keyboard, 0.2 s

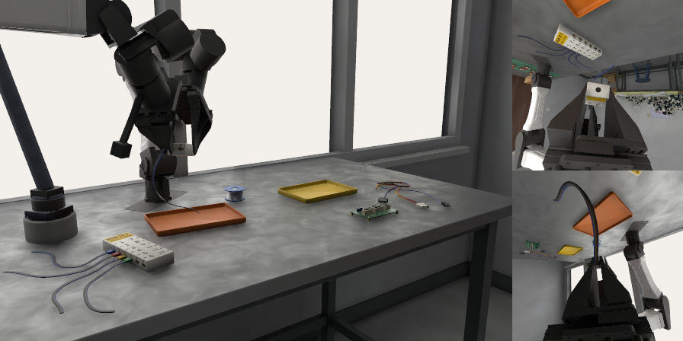R -164 143 826, 16 72 67, -98 5 18, 9. L -141 157 899, -11 70 -70, 98 -6 -21, 35. Camera 336, 0 22 98, 100 1 0

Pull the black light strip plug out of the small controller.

R> a5 f6 s21 k4 e3 j2 x9 L> a1 f19 w25 i7 q3 j1 x10
